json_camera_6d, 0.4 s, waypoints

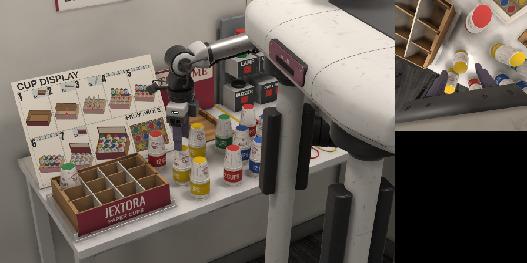R -43 21 1531, 1 89 46, 24 -45 86, 64. Base. Camera 869, -1 -88 -47
{"arm": {"position": [-0.043, 0.021, 1.531], "rotation": [-0.971, -0.105, 0.215, 0.239, -0.450, 0.860], "gripper": 0.064}, "base": [0.000, 0.000, 0.000]}

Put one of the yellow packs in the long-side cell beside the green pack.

{"arm": {"position": [-0.042, 0.055, 1.549], "rotation": [-0.971, -0.106, 0.215, 0.240, -0.453, 0.859], "gripper": 0.064}, "base": [0.000, 0.000, 0.000]}
